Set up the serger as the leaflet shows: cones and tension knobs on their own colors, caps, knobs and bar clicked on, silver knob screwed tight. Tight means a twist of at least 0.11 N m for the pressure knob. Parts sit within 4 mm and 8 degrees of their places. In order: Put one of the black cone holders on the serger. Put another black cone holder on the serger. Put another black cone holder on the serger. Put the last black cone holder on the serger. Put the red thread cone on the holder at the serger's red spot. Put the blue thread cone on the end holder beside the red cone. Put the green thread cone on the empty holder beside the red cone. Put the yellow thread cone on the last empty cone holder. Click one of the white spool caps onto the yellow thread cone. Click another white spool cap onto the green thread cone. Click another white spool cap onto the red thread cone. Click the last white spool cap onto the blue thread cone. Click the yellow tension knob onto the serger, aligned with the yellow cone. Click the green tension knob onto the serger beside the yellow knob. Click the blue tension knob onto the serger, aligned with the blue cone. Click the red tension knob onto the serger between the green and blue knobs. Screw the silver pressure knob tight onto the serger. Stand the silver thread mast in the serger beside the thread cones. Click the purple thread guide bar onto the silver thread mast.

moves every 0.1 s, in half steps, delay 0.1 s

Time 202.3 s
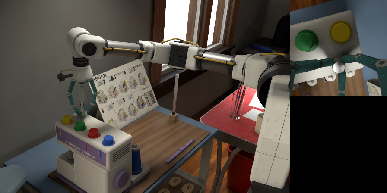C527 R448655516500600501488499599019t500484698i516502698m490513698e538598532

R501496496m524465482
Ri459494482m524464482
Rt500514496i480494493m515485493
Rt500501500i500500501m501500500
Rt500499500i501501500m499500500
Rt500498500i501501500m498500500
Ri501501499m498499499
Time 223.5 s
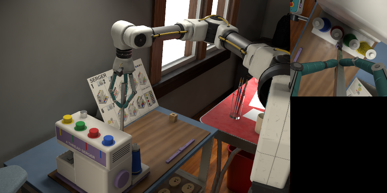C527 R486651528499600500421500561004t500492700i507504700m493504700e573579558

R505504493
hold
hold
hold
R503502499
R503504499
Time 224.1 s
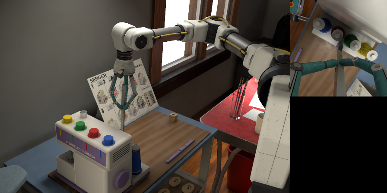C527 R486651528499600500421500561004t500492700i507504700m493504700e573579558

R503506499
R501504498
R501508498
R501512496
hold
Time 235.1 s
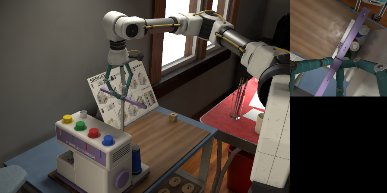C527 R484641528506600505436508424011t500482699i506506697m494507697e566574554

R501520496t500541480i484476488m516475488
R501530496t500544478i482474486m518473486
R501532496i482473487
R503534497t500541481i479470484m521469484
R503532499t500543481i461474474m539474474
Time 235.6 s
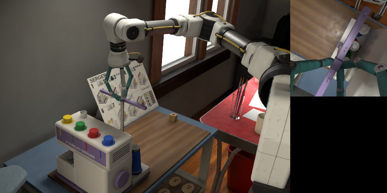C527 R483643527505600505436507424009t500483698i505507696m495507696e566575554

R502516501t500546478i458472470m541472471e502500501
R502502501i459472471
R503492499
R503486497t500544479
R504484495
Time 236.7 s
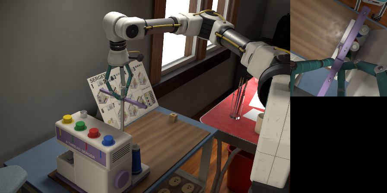C527 R484642528506600505436508424010t500485698i503508696m496509696e566573554

R503510497
hold
hold
R501500496
hold
hold
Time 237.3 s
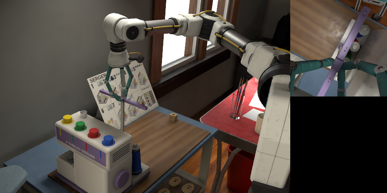C527 R484643528506600505436508424010t500485698i503508696m496509696e566574554

R501498496t500517495i486489493m514488493
R501496496t500501500i500500501m500500501
R501492496t500499500i501500500m499500500
R501486498t500499500i501501500m499501500
R503466499t500499499i501500499m499500499
R509444499t500498499i502501499m498501499
R532418506t500490500i513504501m488504501
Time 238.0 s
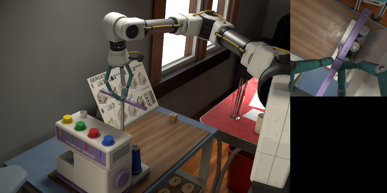C527 R484640528507600505436508424015t500482698i506510697m493511697e566572554

R557402514t500484501i520507502m481506502e550464516
R585400526t500483501i521507502m479507502e576460524
R603406533t500491501i514505502m486505502e594468529
R617424536
R619440537i503501501
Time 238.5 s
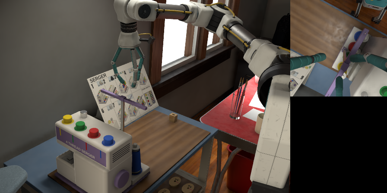C527 R497622533506600505436507424057t500463699i529518699m471518699e581566559

R604462531501500498500m499500500
R581482524i501500500
R549494513
hold
hold
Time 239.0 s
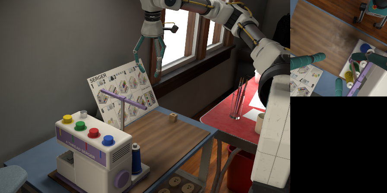C527 R515617539506600505436508424059t500463699i531518700m469519699e595567562

hold
hold
hold
hold
hold
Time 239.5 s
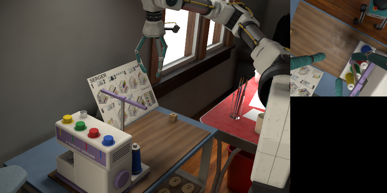C527 R515617539506600505436508424059t500463699i531518700m469519699e595567562

hold
hold
hold
hold
hold
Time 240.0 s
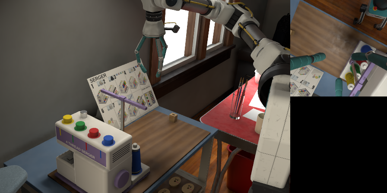C527 R515617539506600505436508424059t500463699i531518700m469519699e594567562

done
